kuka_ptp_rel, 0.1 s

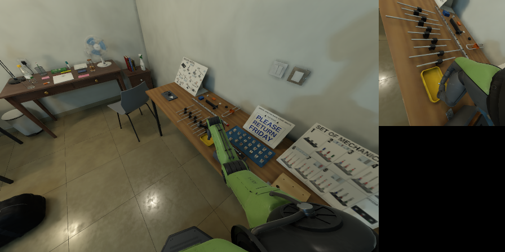R joints 34 14 61 -72 28, 622 -316 52, -16 11 -98, 82 -54 -19, 0, tips 18 38 106, 19 52 108, 6 45 63, -10 44 56. Torso joints 760. Base. Head -17 45. Camera 128 -24 737, 67 -20 -71, -29 -96 0

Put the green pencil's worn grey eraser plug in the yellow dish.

; hold
